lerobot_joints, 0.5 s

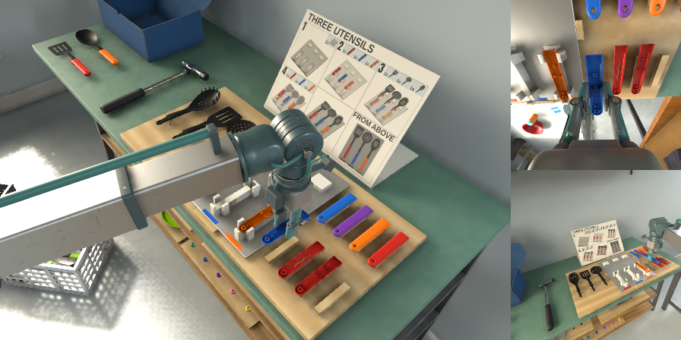R joints 18 96 198 143 -1 -97 -18, 804 -242 101, -3 -1 -100, 0 -100 1, 21. Torso joints 556. Base. Camera 433 -600 776, 44 54 -71, 77 -63 0
{"j1.pos": 17.6, "j2.pos": 95.9, "j3.pos": 198.4, "j4.pos": 142.7, "j5.pos": -0.7, "j6.pos": -97.2, "j7.pos": -17.7, "grip.pos": 22, "t1.pos": 556.2, "forward.pos": 0.0, "left.pos": 0.0, "turn_left.pos": 0.0}

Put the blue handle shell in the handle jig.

{"j1.pos": 8.1, "j2.pos": 95.9, "j3.pos": 184.2, "j4.pos": 130.5, "j5.pos": -0.7, "j6.pos": -98.4, "j7.pos": -8.2, "grip.pos": 0, "t1.pos": 556.2, "forward.pos": -0.1, "left.pos": 0.0, "turn_left.pos": 0.0}
